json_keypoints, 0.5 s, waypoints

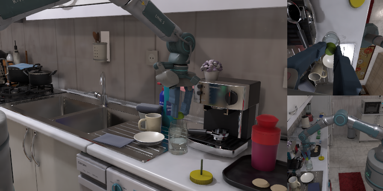R 712 -158 153, -5 2 -100, -95 30 5, 27. Camera -115 -745 439, 73 65 -21, 67 -74 0
{"arm": {"points": [718.1, -160.2, 272.7, 734.4, -164.9, 151.6, 689.9, -150.7, 154.1]}}

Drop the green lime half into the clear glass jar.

{"arm": {"points": [718.7, -162.6, 258.9, 745.1, -171.5, 137.1, 678.7, -150.2, 141.1]}}
